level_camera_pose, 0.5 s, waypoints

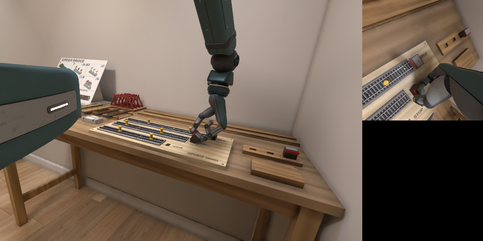R 70 184 500, -66 75 3, 72 65 -23, 11, tips 15 29 125, 15 65 126, 7 45 62. Base. Camera 226, 2 27 96, 100 -8 0
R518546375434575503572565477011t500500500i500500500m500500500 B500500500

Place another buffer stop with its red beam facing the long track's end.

R518546375434575503572565477015t500496500i500504500
